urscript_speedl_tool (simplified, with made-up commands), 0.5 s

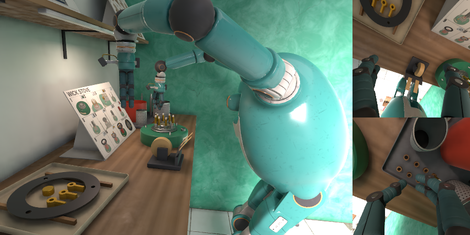R -98 265 1321, -5 100 5, -51 -7 86, 17, tips 0 -18 146, 12 17 147, -12 16 146. L -158 125 729, -1 100 0, -24 -1 97, 126, tips 0 75 145, 12 -74 147, -12 -74 147. Base. Camera 386, 1 24 97, 100 -4 0

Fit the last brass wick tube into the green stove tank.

right: speedl(in_tool([-0.067, 0.154, 0.063, 0.01, 0.02, -0.29]), a=5)
right: rq_move(220)
right: set_thumb([0.000, 0.000, 0.000])
right: set_index([0.000, 0.000, 0.000])
right: set_middle([0.000, 0.000, 0.000])
left: speedl(in_tool([0.000, 0.000, 0.000, 0.00, 0.00, 0.00]), a=5)
left: rq_move(0)
left: set_thumb([0.000, 0.000, 0.000])
left: set_index([0.000, 0.000, 0.000])
left: set_middle([0.000, 0.000, 0.000])
set_base([0.000, 0.000, 0.000])
